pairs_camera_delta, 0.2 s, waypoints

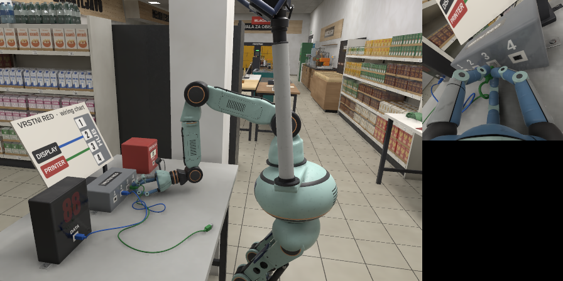R -318 193 1268, -96 20 -22, 1 75 66, 4, tips 0 -12 147, 4 2 143, -9 9 147. Base. Camera 599, 2 -96 -29

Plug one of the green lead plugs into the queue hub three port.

position x=-4 y=+0 z=+0 rotation rx=+0.1 ry=+0.1 rz=+0.1 grip=-4 thumb thumb_x=+0 thumb_y=+13 thumb_z=-7 index index_x=-9 index_y=-5 index_z=-6 middle middle_x=+15 middle_y=-12 middle_z=-10 | base forward=+0 left=+0 turn_left=+0.0
